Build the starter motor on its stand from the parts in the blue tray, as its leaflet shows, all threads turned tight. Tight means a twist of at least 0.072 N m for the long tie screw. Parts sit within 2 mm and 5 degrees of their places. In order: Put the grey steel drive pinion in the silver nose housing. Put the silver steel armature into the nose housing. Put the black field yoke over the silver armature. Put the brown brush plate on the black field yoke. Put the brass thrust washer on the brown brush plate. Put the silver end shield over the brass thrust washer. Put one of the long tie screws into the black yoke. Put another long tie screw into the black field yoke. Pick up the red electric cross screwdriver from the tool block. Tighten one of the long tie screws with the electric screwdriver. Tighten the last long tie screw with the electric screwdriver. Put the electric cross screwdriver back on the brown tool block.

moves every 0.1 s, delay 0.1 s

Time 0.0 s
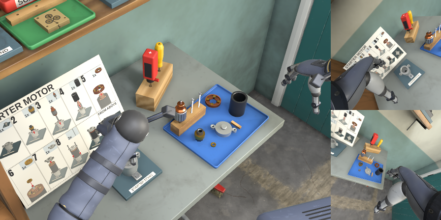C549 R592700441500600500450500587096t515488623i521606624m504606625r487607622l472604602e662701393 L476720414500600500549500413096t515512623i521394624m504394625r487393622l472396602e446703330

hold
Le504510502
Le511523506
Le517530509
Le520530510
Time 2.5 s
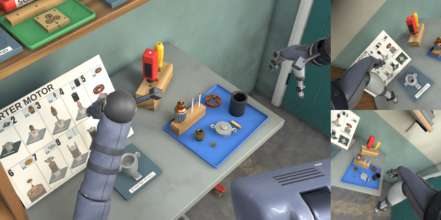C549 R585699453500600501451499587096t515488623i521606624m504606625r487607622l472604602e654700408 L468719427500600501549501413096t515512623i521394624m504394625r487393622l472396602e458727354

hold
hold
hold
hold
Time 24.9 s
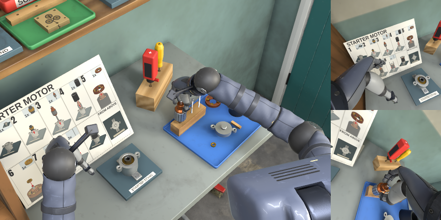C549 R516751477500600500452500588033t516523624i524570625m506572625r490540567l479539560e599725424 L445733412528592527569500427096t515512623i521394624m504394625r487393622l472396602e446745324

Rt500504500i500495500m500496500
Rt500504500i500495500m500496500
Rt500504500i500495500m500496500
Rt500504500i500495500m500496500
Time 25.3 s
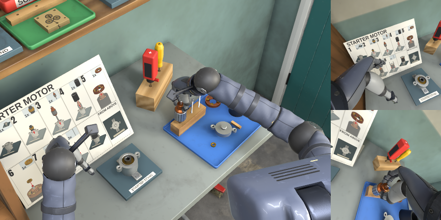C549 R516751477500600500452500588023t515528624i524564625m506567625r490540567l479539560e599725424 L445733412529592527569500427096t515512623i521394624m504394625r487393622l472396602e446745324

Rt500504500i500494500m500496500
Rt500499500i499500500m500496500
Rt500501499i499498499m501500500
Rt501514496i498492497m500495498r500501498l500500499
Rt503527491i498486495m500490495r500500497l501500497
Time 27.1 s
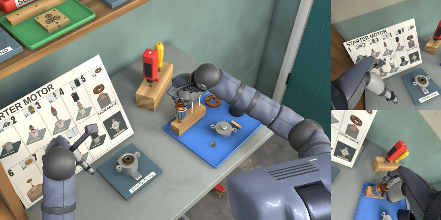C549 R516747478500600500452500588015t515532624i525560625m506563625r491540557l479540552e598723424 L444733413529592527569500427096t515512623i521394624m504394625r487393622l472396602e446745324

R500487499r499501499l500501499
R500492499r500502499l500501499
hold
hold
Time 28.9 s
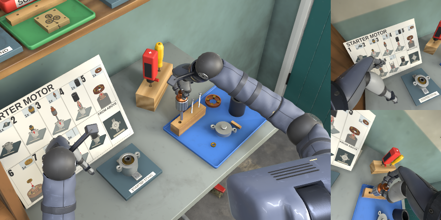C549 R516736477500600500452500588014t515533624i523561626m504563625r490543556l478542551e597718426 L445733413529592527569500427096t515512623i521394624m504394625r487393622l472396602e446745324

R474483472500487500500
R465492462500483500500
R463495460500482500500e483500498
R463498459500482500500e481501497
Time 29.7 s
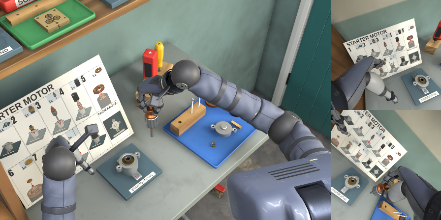C549 R491729450500600501420500559015t515532624i523561626m505563625r490543556l478542551e582716425 L445733412528592527569500427096t515512623i521394624m504394625r487393622l472396602e446745324

R467498464500483500500
R476501473500488500500
R485503483500493501500
R494502492500497501500
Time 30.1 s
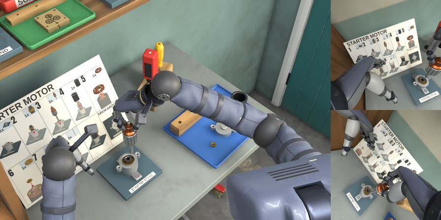C549 R477729436500600501408500539015t515532624i523561625m506563625r490543556l478542551e571716422 L444733412529592527569500427096t515512623i521394624m504394625r487393622l472396602e446745324

hold
hold
hold
hold
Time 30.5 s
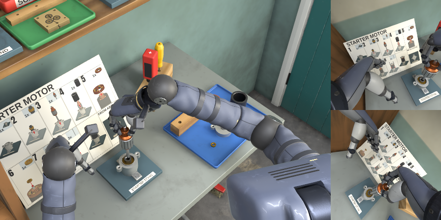C549 R475730434500600501407499537015t515532624i523561625m506563625r490543556l478542551e570717422 L444733412529592527569500427096t515512623i521394624m504394625r487393622l472396602e446745324

hold
hold
R501501500500500501500
R501504500
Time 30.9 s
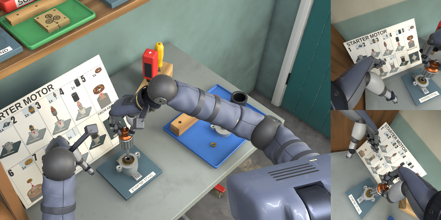C549 R475730434500600500407499537015t515532624i523561625m506563625r490543556l478542551e570717422 L444733412529592527569500427096t515512623i521394624m504394625r487393622l472396602e446745324

R501507500500500501500t502530487
R501509500
R501513500
R500517499
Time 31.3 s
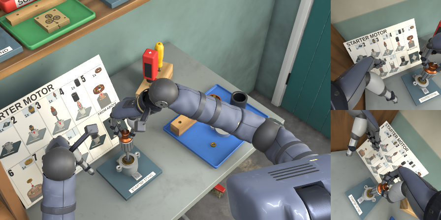C549 R475734434498600500407498537015t515532624i523561625m506563625r490543556l478542551e572719421 L444733412529592527569500427096t515512623i521394624m504394625r487393622l472396602e446745324

R500520499
R500520500
R501516500
R501511499
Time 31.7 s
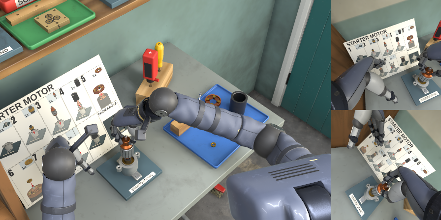C549 R475743434498600500407498537015t514532624i523561625m506563625r490543556l478542551e573724420 L444733412529592527569500427096t515512623i521394624m504394625r487393622l472396602e446745324

R500505499
R500500499
hold
hold
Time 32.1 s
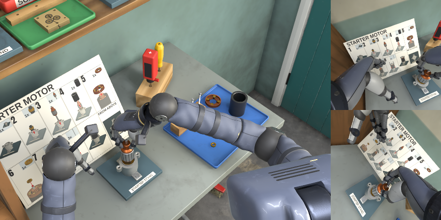C549 R475746434498600500407498537015t514532624i523561625m506563625r490543556l478542551e574726419 L444733412529592527569500427096t515512623i521394624m504394625r487393622l472396602e446745324

hold
R501500499t501516495i499490497m500491497
Rt499500500i500499500m500499500
Rt500499500i500502500m500501500
Rt500498500i499503500m500503500
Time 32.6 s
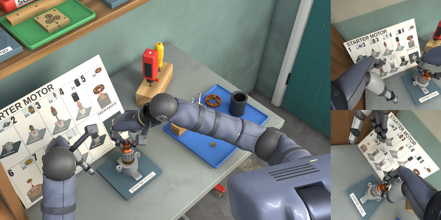C549 R475746434498600500407498537016t514531624i524561626m506563625r490543556l478542551e574726419 L444733412529592527569500427096t515512623i521394624m504394625r487393622l472396602e446745324

Rt500497499i499504499m500504499
Rt500492500i500508500m500508500r500499502l500499501
Rt501485500i500517499m500516500r500497503l501497503
R500500500t501479500i500522500m500522500r500498506l501498505
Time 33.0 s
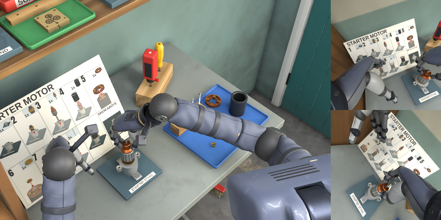C549 R475746434498600500407498537025t514527624i523566625m506568625r490542556l478541551e574726419 L444733412529592527569500427096t515512623i521394624m504394625r487393622l472396602e446745324

Rt501479500i500520500m501519500r500499504
Rt500486500m501510500r500500503l500500503
Rr500500502l500501503
Rr500500502l500500504
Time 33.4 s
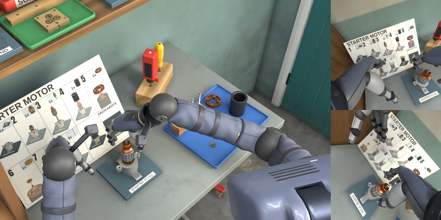C549 R475746434498600500407498537071t515504624i524590625m506591625r490540562l479539556e574726419 L444733412529592527569500427096t515512623i521394624m504394625r487393622l472396602e446745324

Rr500500502l500500502
Rr500500502l500500501
Rr500500502l500500501
Rr500500502
hold
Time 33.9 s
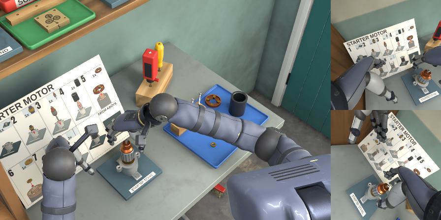C549 R475746434498600500407498537074t515502624i524591625m507591625r490540566l478539560e574726419 L445733412529592527569500427096t515512623i521394624m504394625r487393622l472396602e446745324

hold
R500494500
R500484500
R501474501
R503470501
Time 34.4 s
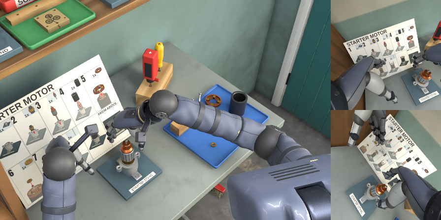C549 R475742434498600500407498537074t515502624i524591625m507591625r490540566l478539560e573725420 L445733412529592527569500427096t515512623i521394624m504394625r487393622l472396602e446745324

R512475508500503500500
R527488519499508500500
R539499528499512500500e532500509
R544505531500513500500
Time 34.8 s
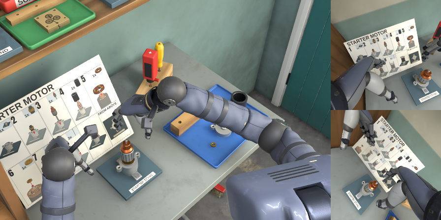C549 R483734439498600500410498544074t515502624i524591625m507591625r490540566l478539560e576721422 L444733412529592527569500427096t515512623i521394624m504394625r487393622l472396602e446745324

R544508531500513499500
R543509530500513499500
R542508530500513500500
R543509530500513500500
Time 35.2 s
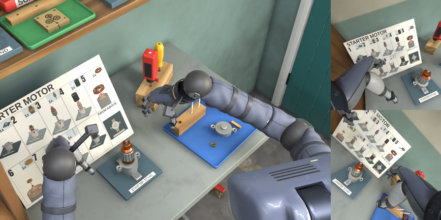C549 R502737452498600500420498560074t515502624i524591625m507591625r490540566l478539560e592723424 L445733412529592527569500427096t515512623i521394624m504394625r487393622l472396602e446745324

R543509531500512499500
R543509531499512499500
R543508531500513499500
R543508530500513500500
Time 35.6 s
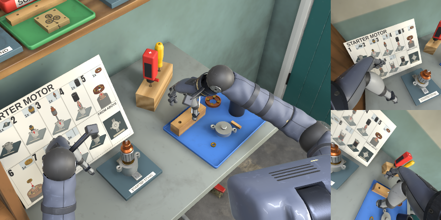C549 R520741466499600500433499574074t515502624i524591625m507591625r490540566l478539560e606724424 L445733412529592527569500427096t515512623i521394624m504394625r487393622l472396602e446745324

R543509530500513500500
R544509531500513499500e526495496
R544509531500513499500
R543508530500513500500
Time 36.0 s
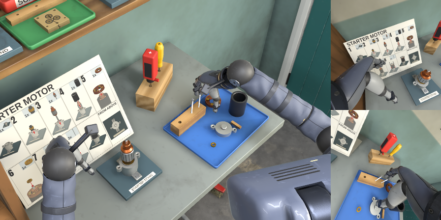C549 R539745479499600500448500585074t515502624i524591625m507591625r490540566l478539560e617724422 L445733412529592527569500427096t515512623i521394624m504394625r487393622l472396602e446745324

R542508530500513500500
R543508530500513499500
R542510530500513499500
R540512528500512500500
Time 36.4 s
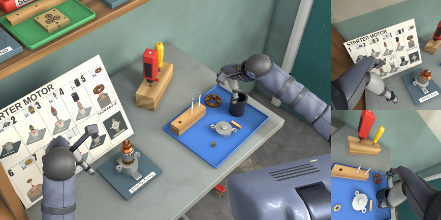C549 R557748492500600500465500594074t515502624i524591625m507591625r490540566l478539560e625722420 L445733412529592527569500427096t515512623i521394624m504394625r487393622l472396602e446745324

R531515521500509500500
R517518512501505499500
R506515505
R501507500500501500500
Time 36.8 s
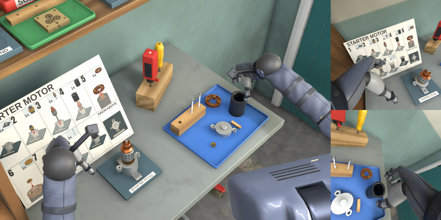C549 R568755499500600500476500597074t515502624i524591625m507591625r490540566l478539560e628723418 L445733412528592527569500427096t515512623i521394624m504394625r487393622l472396602e446745324

R500501499
hold
R500500500
hold
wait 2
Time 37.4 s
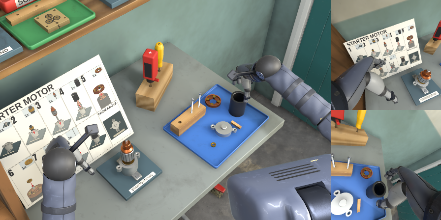C549 R568756499500600500477500597074t515502624i524591625m507591625r490540566l478539560e628723418 L445733412528592527569500427096t515512623i521394624m504394625r487393622l472396602e446745324

hold
hold
R499500501
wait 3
R501507500
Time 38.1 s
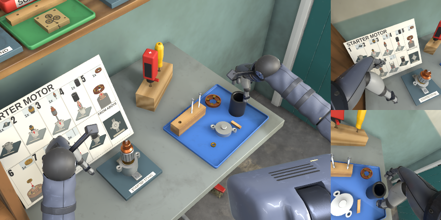C549 R568756500500600500477500597074t515502624i524591625m507591625r490540566l478539560e628723418 L445733412528592527569500427096t515512623i521394624m504394625r487393622l472396602e446745324

R501515501501500500500
R500520501
R499520500
R500518500
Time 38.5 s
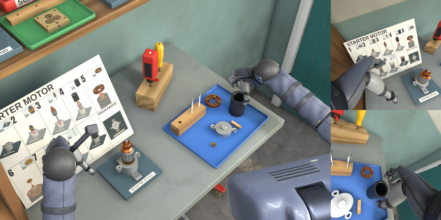C549 R568761500500600501477499597074t515502624i524591625m507591625r490540566l478539560e628725417 L445733412528592527569500427096t515512623i521394624m504394625r487393622l472396602e446745324

R500512500
R500506499
R500502499
hold
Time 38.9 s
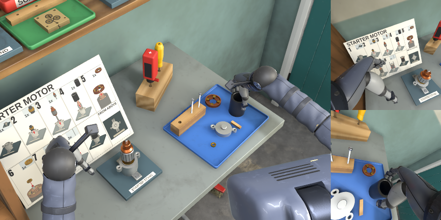C549 R568767500500600501477499597074t515502624i524591625m507591625r490540566l478539560e627727416 L445733412528592527569500427096t515512623i521394624m504394625r487393622l472396602e446745324

hold
Rt500506500i500495500m500495500
hold
Rt500506500m500495500
Rt500505500i500495500m500495500
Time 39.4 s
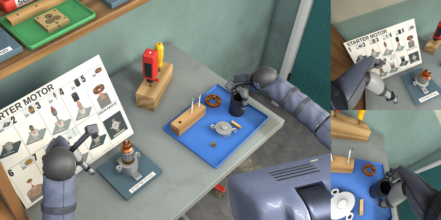C549 R568767500500600501477499597065t515507624i524587625m507587625r490540566l478539560e628727416 L445733412528592527569500427096t515512623i521394624m504394625r487393622l472396602e446745324

Rt500505500i500495500m500495500
Rt500505500i500495500m500495500
Rt500504500i500495500m500495500
Rt500499500i500495500m500495500
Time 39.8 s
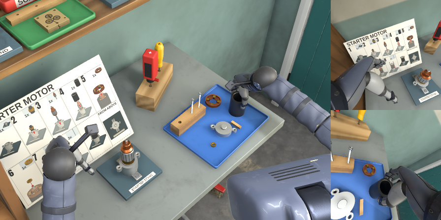C549 R568767500500600501477499597055t515511624i524581625m506581625r490540566l478539560e628727416 L445733412528592527569500427096t515512623i521394624m504394625r487393622l472396602e446745324

Ri500499500m500495500
Rt500507500i500498500m500497499l501500499
Rt501519498i499493499m500494498r500500497l501500498
Rt502530495i499488498m499489497l501500497
R500500500t502530494i499486498m499487497r500500497
Rt503530493i499484497m500485496r500500497l501500497
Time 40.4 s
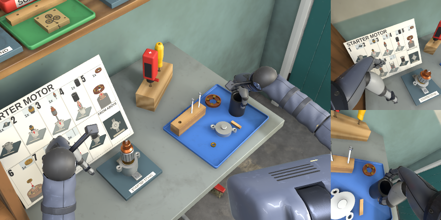C549 R568767500500600501477499597051t515513624i524579625m506579625r490540564l479539558e628727416 L445733412528592527569500427096t515512623i521394624m504394625r487393622l472396602e446745324

Rm500485496r500500497
Rr500500497l500500498
Rr500500497l500500498
R499493500
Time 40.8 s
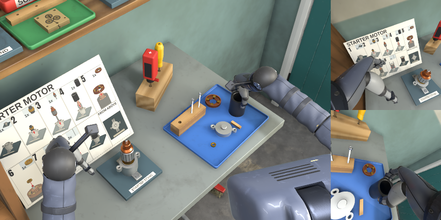C549 R568767500500600501477499597050t515513624i524578625m506578625r490540560l479539555e628727416 L445733412528592527569500427096t515512623i521394624m504394625r487393622l472396602e446745324

R497482498500499500500r500501497l500501498
R489472493500496501500e501489505
R477469483500492500500
R465470474501489500500r499501499l500501499
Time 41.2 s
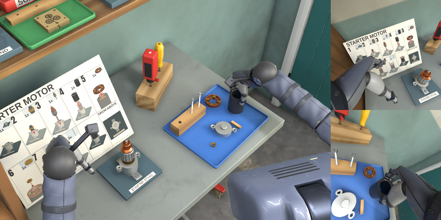C549 R565760498500600500473500596050t515513624i524579625m506578625r491541557l479540553e628725417 L445733413528592527569500427096t515512623i521394624m504394625r487393622l472396602e446745324

R459473470500487500500
R457476470500487500500
R458479470500486500500r500501499l500501499
R458479469500486500500
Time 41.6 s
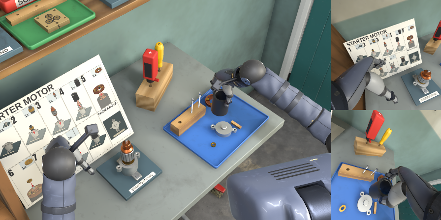C549 R548751486500600501456499590050t515513624i524579625m506578625r490541557l478541552e624724419 L444733413528592527569500427096t515512623i521394624m504394625r487393622l472396602e446745324

R458478469500486500500
R457478469500486501500
R457479470499486501500e476494508
R458479470499487500500
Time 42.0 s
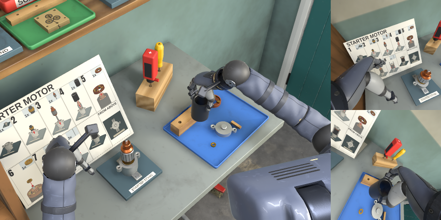C549 R530743473499600501438499578050t515513624i524579625m506578625r490542556l478542551e615724422 L445733412528592527569500427096t515512623i521394624m504394625r487393622l472396602e446745324

R458478469500487500500
R458478469500486500500
R458478469500486501500
R458479469500486501500
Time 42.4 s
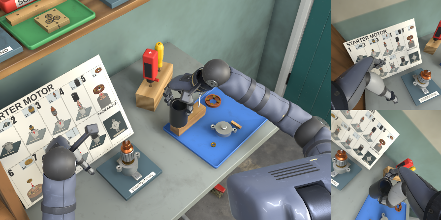C549 R512734461500600500424500564050t515513624i524579625m506578625r490542556l478542551e602721425 L445733412528592527569500427096t515512623i521394624m504394625r487393622l472396602e446745324

R458479469500486500500
R458478470500486500500
R458478470500487500500
R459479469500487501500
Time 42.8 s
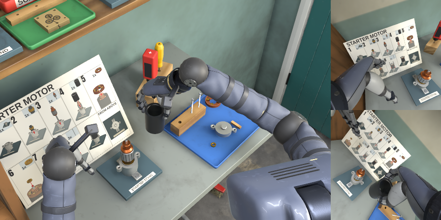C549 R493727448500600500412500547050t515513624i524579625m506578625r490542556l478542551e587717426 L444733413528592527569500427096t515512623i521394624m504394625r487393622l472396602e446745324

R459479470500486501500
R465487474500488500500
R476500482500492500500t501530493r500501500
R488512490500496501500
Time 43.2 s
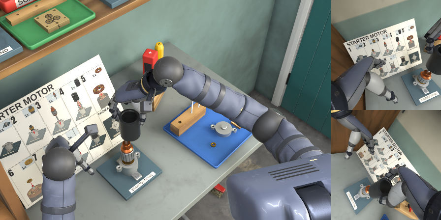C549 R477721436500600500405500531050t515513624i524579625m506578625r490542556l478542551e571711424 L444733412529592527569500427096t515512623i521394624m504394625r487393622l472396602e446745324

R497517496
R500518499
R501516500
R500511499e504504500
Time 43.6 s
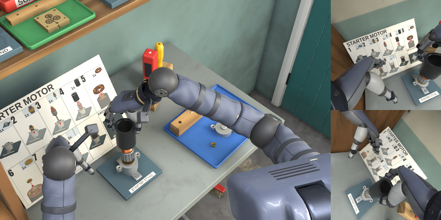C549 R475729435499600500404499529050t514513624i524578625m506578625r490543556l478542551e570716422 L445733413528592527569500427096t515512623i521394624m504394625r487393622l472396602e446745324

R500504498
hold
hold
Rt503530493
